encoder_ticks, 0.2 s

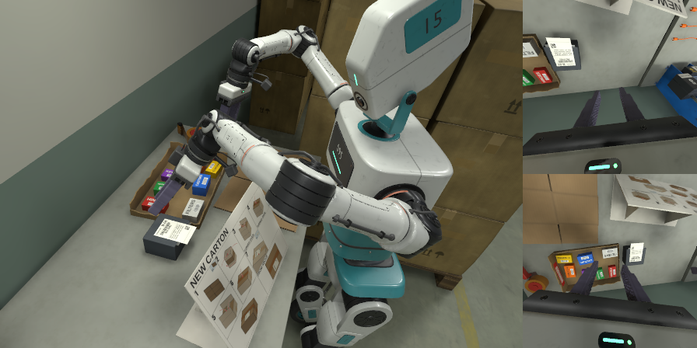R joints 132 50 -112 109 -68 81 -100, 455 -210 355, 20 10 -97, 41 89 18, 55. L joints 121 17 -114 92 84 -73 71, 594 89 326, 56 13 -82, 2 99 17, 45. Torso joints 399. Base. Camera 410 677 911, -8 -78 -62, -99 2 10
3556,2620,771,3284,1279,2973,908,55,3429,2245,756,3099,3005,1218,2850,45,399,0,0,2048

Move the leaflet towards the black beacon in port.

3553,2732,753,3337,1222,2919,978,55,3430,2205,769,3058,3066,1140,2921,45,399,0,0,2048
